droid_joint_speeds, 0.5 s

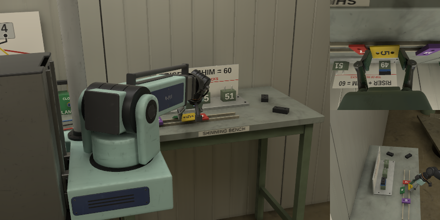R joints -52 82 55 22 28 -55 -51, 376 557 43, -1 61 -79, -100 -3 -1, 65. Torso joints 647. Base. Camera -3 -839 578, 18 93 -33, 98 -21 -4

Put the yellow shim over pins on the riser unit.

[-0.06, 0.22, 0.126, 0.127, -0.32, -0.42, 0.32, 0.42, 0.000, 0.000, 0.000, 0.000]
